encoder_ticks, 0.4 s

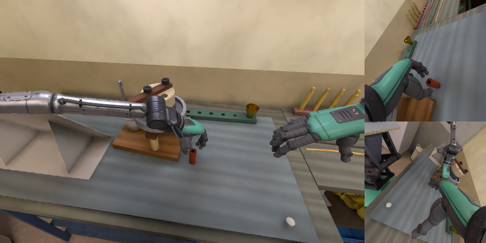R joints 78 81 -69 115 121 -75 -60, 383 -245 216, 0 0 -100, -1 100 0, 96, tips 15 -27 114, 21 120 115, 4 120 116, -13 121 113, -28 117 92. L joints 96 42 -110 109 65 -38 30, 470 29 92, 0 0 -100, -65 76 0, 38, tips 15 -20 124, 24 -73 126, 6 -73 125, -10 -40 66, -22 -39 60. Torso joints 279. Base. Head 8 38. Camera 124 12 539, 72 11 -68, 14 -99 -1
2931,2964,1259,3351,3419,1199,1365,96,15,-27,114,21,120,115,4,120,116,-13,121,113,-28,117,92,3138,2526,802,3293,2793,1618,2386,38,15,-20,124,24,-73,126,6,-73,125,-10,-40,66,-22,-39,60,279,0,0,2048,2138,2481

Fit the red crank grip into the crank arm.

2932,2965,1259,3352,3420,1199,1365,96,15,-28,114,21,120,115,4,121,116,-13,121,113,-29,118,92,3115,2511,781,3271,2757,1647,2404,30,15,-25,124,24,-67,126,6,-69,126,-10,-40,66,-21,-39,60,279,0,0,2048,2137,2480
